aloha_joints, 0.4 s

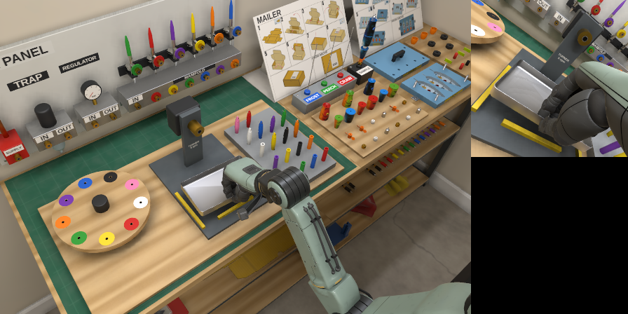R joints 73 16 122 -5 -91 6, 250 -546 876, 5 -18 -98, 16 -97 19, 0, tips 20 49 148, 30 64 150, 9 65 150, -13 52 67. Torso joints 513. Base. Camera 517 27 1732, -28 -61 -74, -92 39 3
[1.270, 0.286, 2.131, -0.090, -1.584, 0.104, 0.00, 0.020, 0.049, 0.148, 0.030, 0.064, 0.150, 0.009, 0.065, 0.150, -0.013, 0.052, 0.067, 0.513, 0.000, 0.000, 0.000]

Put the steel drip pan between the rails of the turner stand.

[1.276, 0.282, 2.131, -0.085, -1.577, 0.096, 0.00, 0.025, 0.088, 0.127, 0.026, 0.043, 0.140, 0.005, 0.042, 0.136, -0.014, 0.051, 0.068, 0.513, 0.000, 0.000, 0.001]
